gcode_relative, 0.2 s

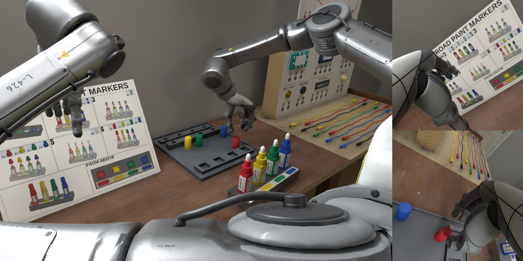R 681 -327 87, 0 0 -100, -27 -96 0, 35, tips 14 25 134, 26 77 135, 6 77 135, -11 43 71. L 635 228 274, 0 0 -100, -100 0 0, 104, tips 9 10 133, 25 -112 135, 7 -113 135, -11 -113 131. Base. Camera 41 371 530, 70 -56 -44, -61 -79 3

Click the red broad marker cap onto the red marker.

T1 G91 G1 X0.6 Y0.4 Z-17.0 A0.3 B-0.3 C0.0 S33.0
T1 M100 (thumb) 0.4 3.7 -0.5
T1 M100 (middle) 0.5 -1.1 0.0
